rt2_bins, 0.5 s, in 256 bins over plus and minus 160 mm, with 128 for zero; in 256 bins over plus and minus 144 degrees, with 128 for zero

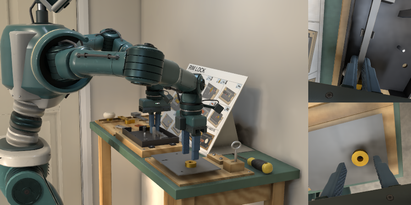R 394 -326 59, 1 1 -100, 1 -100 -1, 50. L 437 51 33, 0 0 -100, -100 -1 0, 10. Base. Camera -223 -1514 477, 38 90 -20, 92 -39 0

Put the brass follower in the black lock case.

0 128 128 128 128 128 128 138 128 128 127 128 128 128 198 128 128 128
